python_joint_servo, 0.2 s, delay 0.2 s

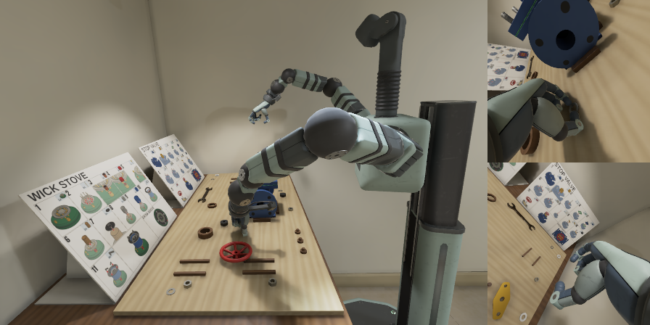R joints 148 41 53 81 64 -25 -61, 559 -286 300, 0 -1 -100, 97 22 0, 28, tips 13 12 91, 13 67 91, 5 37 62, -8 34 56. L joints 127 56 29 105 20 -21 -97, 481 256 10, -1 0 -100, -50 86 0, 7, tips 15 -24 91, 15 -51 92, 5 -37 57, -8 -34 51. Torso joints 674. Base. Camera 231 913 417, 32 -91 -24, -95 -32 -6
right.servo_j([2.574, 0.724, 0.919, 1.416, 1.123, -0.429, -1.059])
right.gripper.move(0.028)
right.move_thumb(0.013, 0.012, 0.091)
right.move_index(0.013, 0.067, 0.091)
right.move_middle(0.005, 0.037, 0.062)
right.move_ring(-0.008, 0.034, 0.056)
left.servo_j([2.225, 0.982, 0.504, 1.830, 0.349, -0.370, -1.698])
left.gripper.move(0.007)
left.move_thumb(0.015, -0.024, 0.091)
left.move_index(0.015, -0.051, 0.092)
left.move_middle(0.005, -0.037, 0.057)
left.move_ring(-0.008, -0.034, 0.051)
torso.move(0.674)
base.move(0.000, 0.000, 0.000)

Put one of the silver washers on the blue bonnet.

right.servo_j([2.576, 0.725, 0.919, 1.418, 1.124, -0.429, -1.059])
right.move_thumb(0.013, 0.011, 0.091)
right.move_ring(-0.008, 0.034, 0.055)
left.servo_j([2.280, 0.987, 0.499, 1.846, 0.382, -0.389, -1.683])
left.gripper.move(0.000)
left.move_thumb(0.015, -0.028, 0.089)
left.move_index(0.016, -0.046, 0.090)
left.move_middle(0.005, -0.038, 0.054)
left.move_ring(-0.008, -0.035, 0.049)
